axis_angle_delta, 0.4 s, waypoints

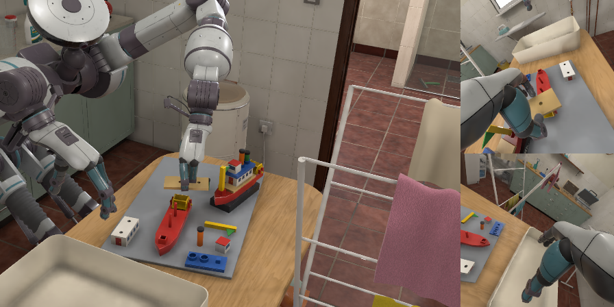R 665 -554 264, 0 0 -100, 100 0 0, 119, tips 21 -14 152, 30 130 154, 6 130 155. L 696 -165 105, -9 -1 -100, -47 88 3, 29, tips 24 -24 135, 25 -92 136, 9 -55 79. Camera 1316 -1270 891, -36 80 -48, 90 44 7

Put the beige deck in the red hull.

right position: 0.0 0.0 0.0; rotation: 0.36 -0.90 0.26 0.1
left position: 0.8 -3.0 0.4; rotation: -0.02 -0.02 1.00 25.7; gripper: 1.5; thumb: 0.0 -1.5 -0.5; index: 0.2 1.4 -0.4; middle: 0.0 0.0 0.0
